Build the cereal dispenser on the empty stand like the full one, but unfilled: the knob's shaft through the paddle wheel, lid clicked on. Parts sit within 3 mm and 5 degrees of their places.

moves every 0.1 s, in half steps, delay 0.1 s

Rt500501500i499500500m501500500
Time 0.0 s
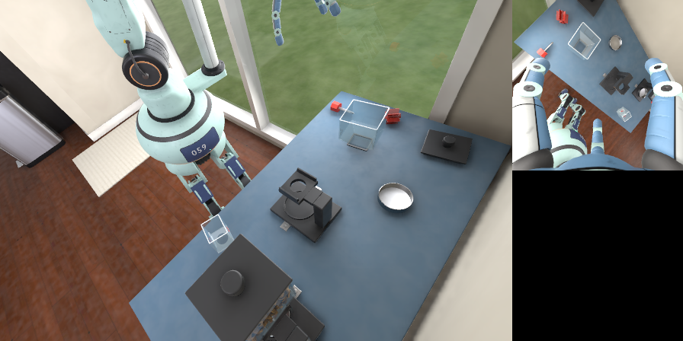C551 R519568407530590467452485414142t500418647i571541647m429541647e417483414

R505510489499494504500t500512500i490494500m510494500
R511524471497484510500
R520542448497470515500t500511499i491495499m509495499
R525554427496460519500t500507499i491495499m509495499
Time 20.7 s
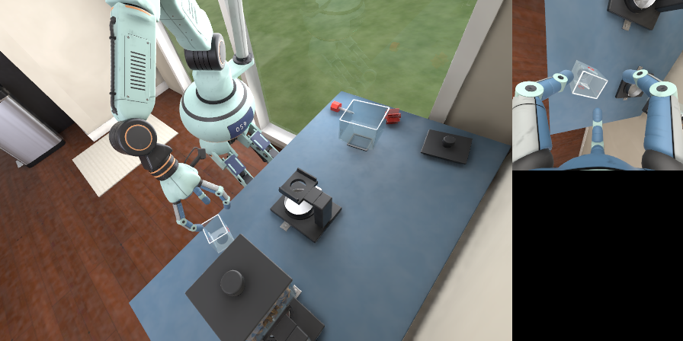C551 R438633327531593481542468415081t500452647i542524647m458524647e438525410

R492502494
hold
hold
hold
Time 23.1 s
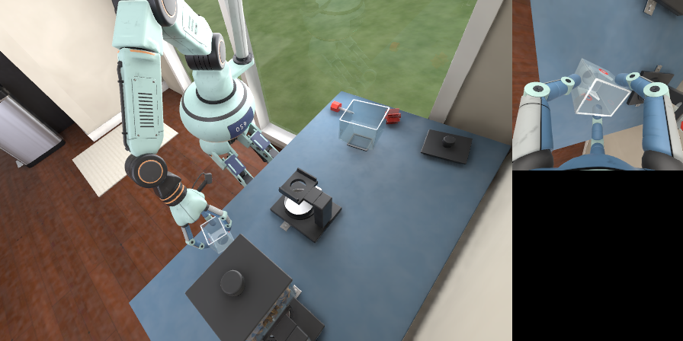C551 R437651323531593481541468414060t500464646i533519646m465520647e436534399

R500474500
R503448500500502500500
R514430505500508500500
R527420510501516498500
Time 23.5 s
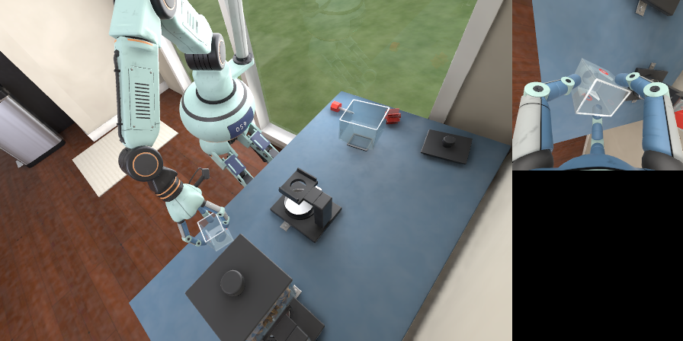C551 R438644323531593480540468414060t500464646i533519646m465520647e436532402

R546408515501528498500
R561402521501540498500
R566408525500546500500
R567416523499550502500
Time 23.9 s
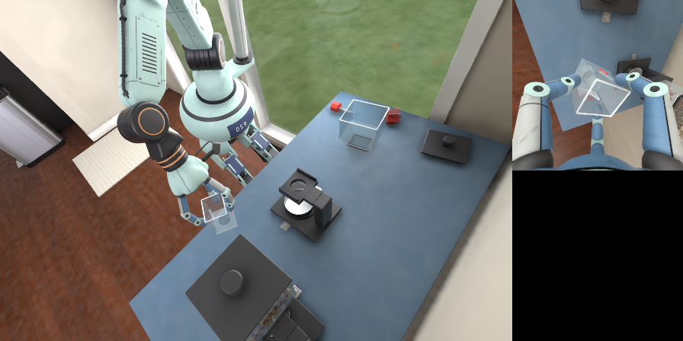C551 R448624326526593473518469407060t500464646i533519646m465520647e442521415

R564430521499548502500
R561444518499546502500i486494496m516492495
R558456519500542503500
R559462520500540503500
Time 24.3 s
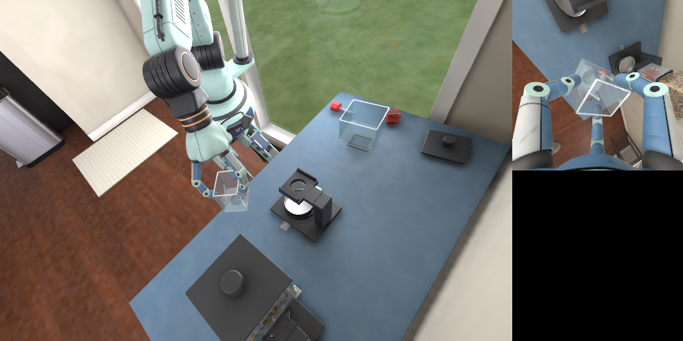C551 R462610330512593466486468407060t500464646i533519646m465520646e449514430

R564468521500540503500
R570476522500540503500
R579486527502542501500
R585500528502544501500
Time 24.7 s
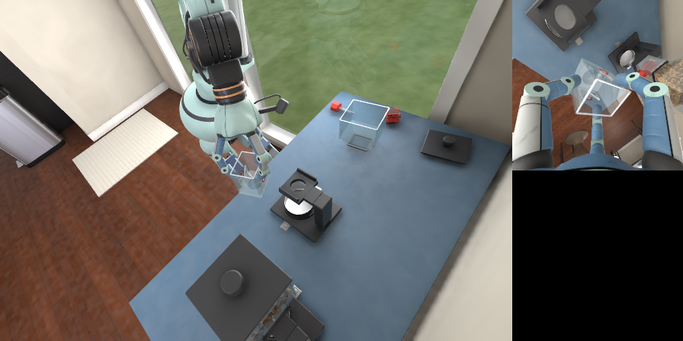C551 R476604335499593464460467415060t500464646i533519646m465519646e453513436

R590522532500542500500
R593540531501538498500
R570552525501528498500
R538552515500518497500
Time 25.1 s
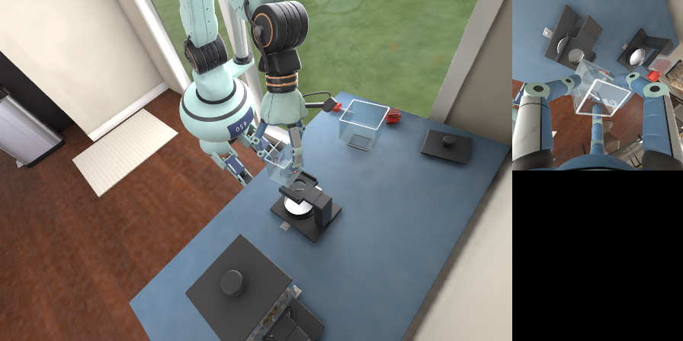C551 R495609342488594467437467430060t500464646i533519646m465519646e460515433

R514534508500508497500
hold
Rt500510498m516493496
hold
hold
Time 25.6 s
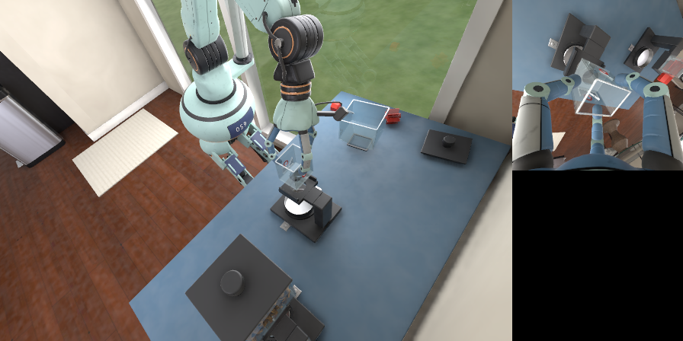C551 R498615343487594467433467433060t500464646i533519646m465520646e463518431

R500512500
R500522500502502501500
R500526500
R500524500
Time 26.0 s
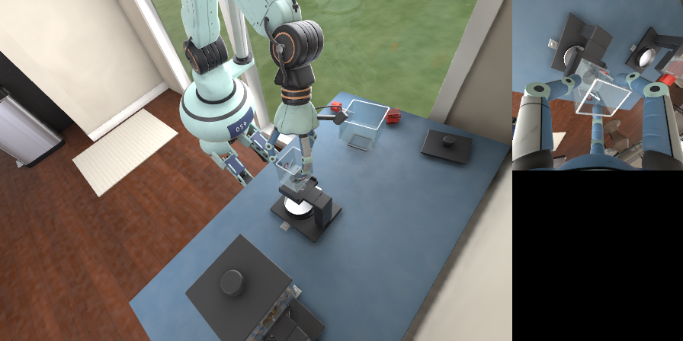C551 R498618343486594468433467434060t500464646i533519646m465520646e464518430

R500522500
R500522500
R500526500
R499526502
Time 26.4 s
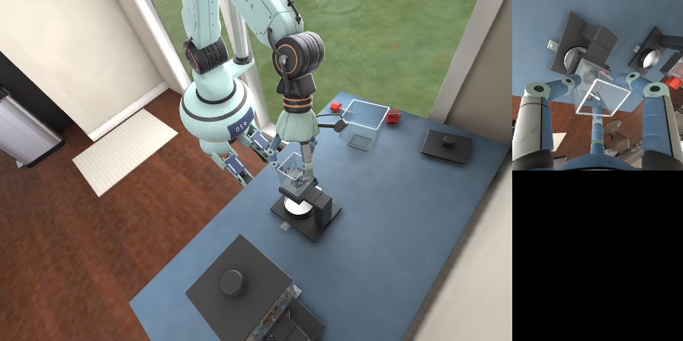C551 R498623343486594468433467434060t500464646i533519646m465520646e465520428

R500516500i485495496m516493495
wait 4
Rt500504499i492497498m508496498
Rt500499500i499500500m500500501
Rt500498500i502501500m498501500
Rt500496500i503502500m497502500
Rt500490500i507504500m493504500
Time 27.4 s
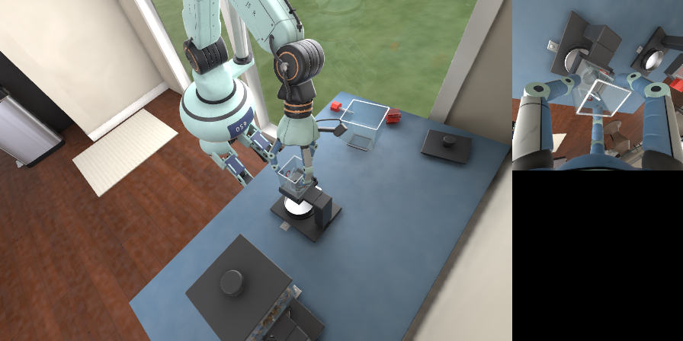C551 R498626344486594468433467434063t500463646i534520647m464521647e466521427

Rt500490500i507504500
Rt500494500i504502500m497501500
Rm501499500
Rm502499500
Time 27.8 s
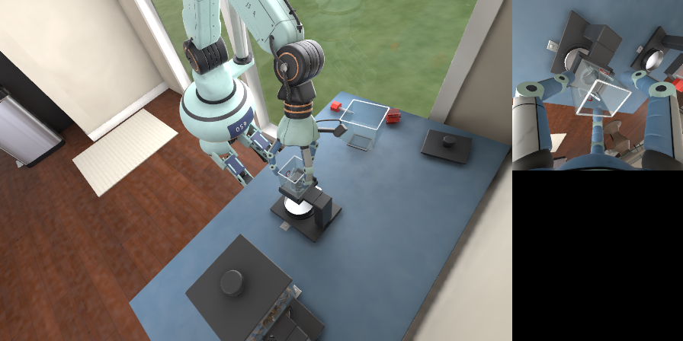C551 R498626344486594468433467434078t500454646i540524647m459524647e466521426

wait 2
R504478508t500498500i502501500m498501500
R509454519t500506500i495497500m505497500
R520434531t500512500i490494500m510494500
R536426543499504502500
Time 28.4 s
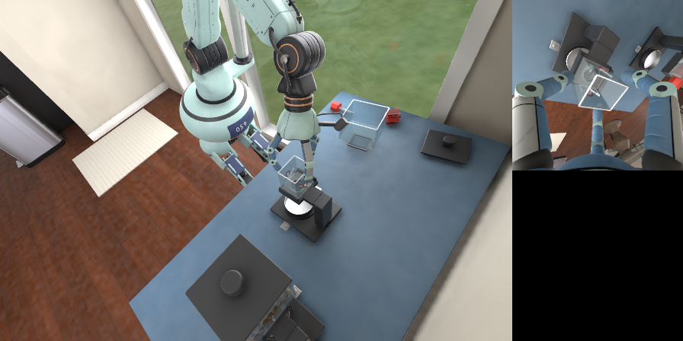C551 R499621345486594468433467434077t500454647i541524647m459523647e465519429

R557434555499506502500t500512500i490494500m511494500
R575450560500508503500t500512500i490494500m511494500
R584460562512510501500t500512500i490494500m511494500
R590470564524510497500t500512500i489494500m511494500
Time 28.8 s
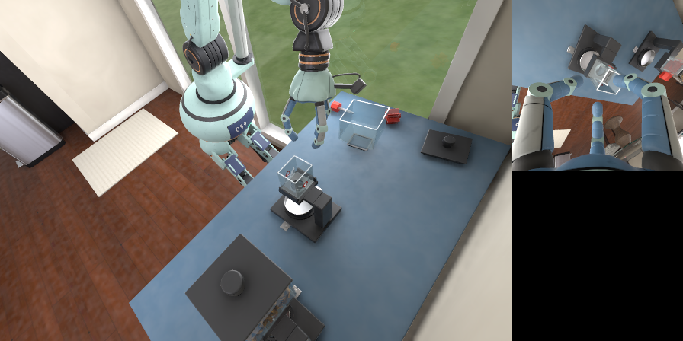C551 R510607356484593467431466436048t500469647i528517647m472516647e465516436

R594476564532512496500i489494500m510494500
R597482566536514494500t500505500i495497500m505497500
R602492567538516495500t500504500i495497500m504497500
R605502567541516497500t500504499i496497498m504497498
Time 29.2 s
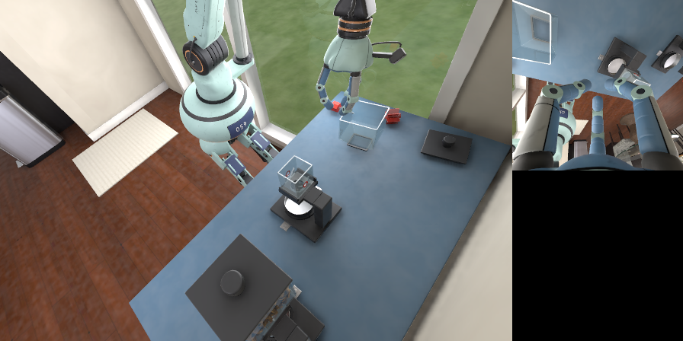C551 R530602371484598489424480438023t500481647i517510647m483510647e474521433

R606516565543516498500t500501500i499499500m501499500
R604528564543518498500i499499500m501500500
R601544562543518498500
R596560558541516497500
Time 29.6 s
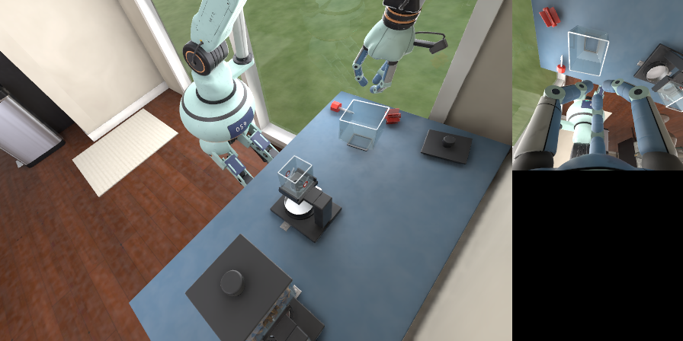C551 R553604387485597519417498445018t500483646i515508646m485508647e491536425

R586578551537516499500
R578590545532514500500t500501500
R566600539521512498500
R556612535511512498500
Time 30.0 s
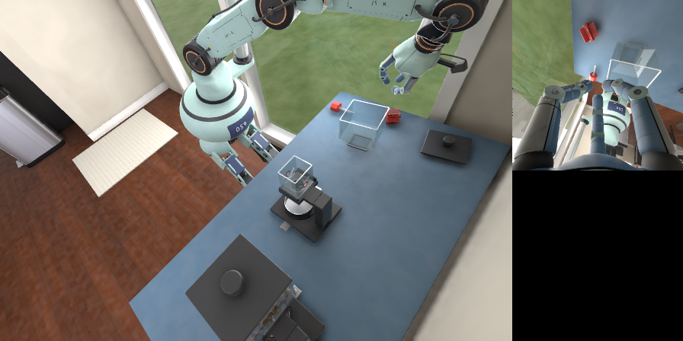C551 R571618399488589545411511455017t500483647i514508647m486509647e506561419

R545614527506510499500
R535612523506508499500
R523592516504506498500
R513562509501504498500
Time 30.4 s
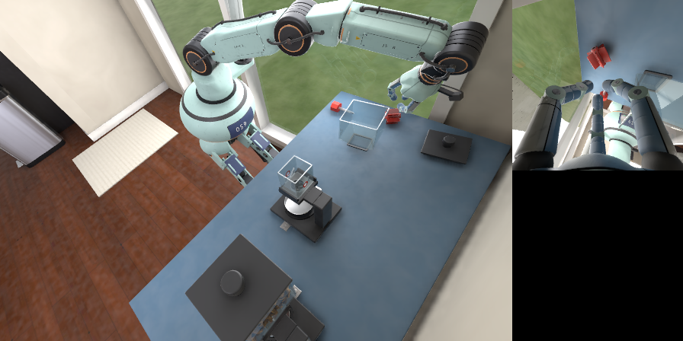C551 R581642406491585551408513462017t500484647i514508647m486509647e512577419

R507532505
hold
hold
hold
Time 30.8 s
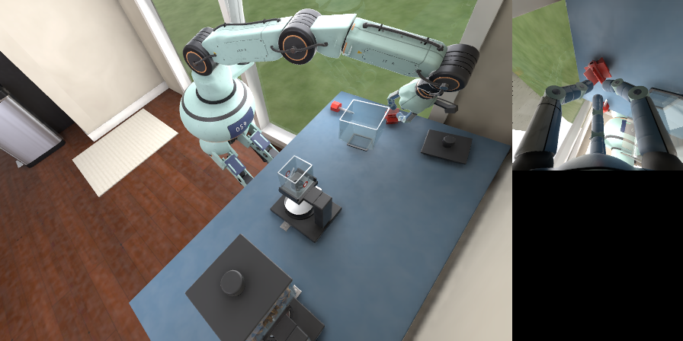C551 R583651408492585552408514464017t500484647i514508647m486509647e514582419

hold
R496520512
R494538523
R494538525
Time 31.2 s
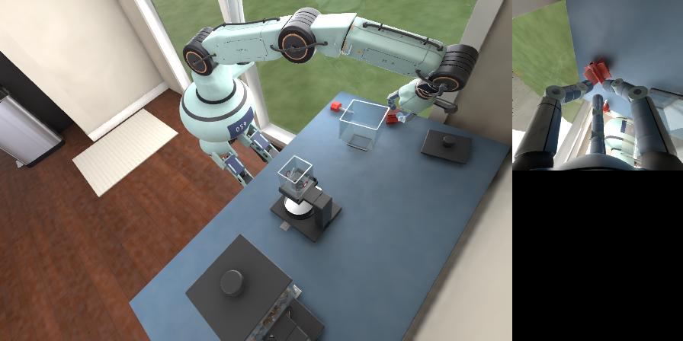C551 R583652409493585552408514464017t500484647i514508647m486509647e514580419

R497526518t500505500i495497500m505497500
R499516512
Rt500505500
R500502500t500505500i495497500m505497500
